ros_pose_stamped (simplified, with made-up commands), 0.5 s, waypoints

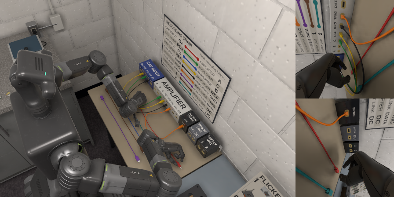R 455 -245 36, 5 -70 -71, 100 1 7, 10, tips 15 29 124, 15 65 125, 6 43 74, -10 41 66, -21 39 59. L 454 200 37, 5 71 -70, -100 1 -7, 10, tips 15 -29 124, 15 -65 125, 6 -43 74, -10 -40 66, -21 -39 59. Base. Camera 80 -592 1209, 30 52 -80, 87 -49 0
right_pose: {position: {x: 0.4548, y: -0.2446, z: 0.0356}, orientation: {x: 0.661, y: 0.646, z: -0.246, w: 0.292}}
right_gripper: {position: 0.0097}
right_thumb: {thumb_x: 0.0147, thumb_y: 0.0291, thumb_z: 0.1240}
right_index: {index_x: 0.0153, index_y: 0.0646, index_z: 0.1250}
right_middle: {middle_x: 0.0063, middle_y: 0.0430, middle_z: 0.0740}
right_ring: {ring_x: -0.0097, ring_y: 0.0408, ring_z: 0.0662}
right_little: {little_x: -0.0214, little_y: 0.0390, little_z: 0.0594}
left_pose: {position: {x: 0.4544, y: 0.2001, z: 0.0374}, orientation: {x: -0.659, y: 0.645, z: 0.251, w: 0.295}}
left_gripper: {position: 0.0103}
left_thumb: {thumb_x: 0.0152, thumb_y: -0.0289, thumb_z: 0.1240}
left_index: {index_x: 0.0154, index_y: -0.0651, index_z: 0.1253}
left_middle: {middle_x: 0.0063, middle_y: -0.0432, middle_z: 0.0737}
left_ring: {ring_x: -0.0096, ring_y: -0.0404, ring_z: 0.0657}
left_little: {little_x: -0.0210, little_y: -0.0394, little_z: 0.0595}
base: {forward: 0.0000, left: 0.0000, turn_left: 0.000}

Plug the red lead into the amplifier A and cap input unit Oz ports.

right_pose: {position: {x: 0.4543, y: -0.2413, z: 0.0142}, orientation: {x: 0.660, y: 0.646, z: -0.247, w: 0.293}}
right_gripper: {position: 0.0099}
right_thumb: {thumb_x: 0.0148, thumb_y: 0.0300, thumb_z: 0.1240}
right_index: {index_x: 0.0152, index_y: 0.0641, index_z: 0.1249}
right_middle: {middle_x: 0.0063, middle_y: 0.0432, middle_z: 0.0742}
right_little: {little_x: -0.0211, little_y: 0.0391, little_z: 0.0589}
left_pose: {position: {x: 0.4544, y: 0.2020, z: 0.0138}, orientation: {x: -0.657, y: 0.648, z: 0.246, w: 0.297}}
left_gripper: {position: 0.0101}
left_thumb: {thumb_x: 0.0152, thumb_y: -0.0298, thumb_z: 0.1241}
left_index: {index_x: 0.0153, index_y: -0.0647, index_z: 0.1250}
left_middle: {middle_x: 0.0064, middle_y: -0.0433, middle_z: 0.0739}
left_ring: {ring_x: -0.0098, ring_y: -0.0402, ring_z: 0.0654}
left_little: {little_x: -0.0207, little_y: -0.0394, little_z: 0.0595}
